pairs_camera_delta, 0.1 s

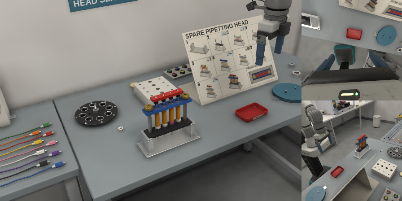R 383 -146 956, 6 85 52, 73 -40 56, 110. Base. Camera 665, -6 -85 -52

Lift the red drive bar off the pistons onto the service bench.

position x=-1 y=+0 z=+0 | base forward=+38 left=+2 turn_left=+6.6
